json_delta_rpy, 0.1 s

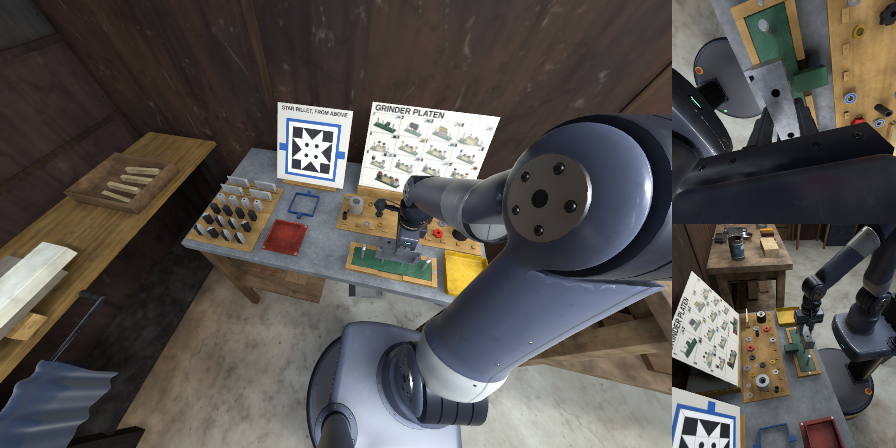R 378 64 135, 0 0 -100, 100 0 0, 32. Base. Camera 12 170 703, 57 13 -81, 22 -97 0

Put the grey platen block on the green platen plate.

{"arm": {"grip": 0.18}}
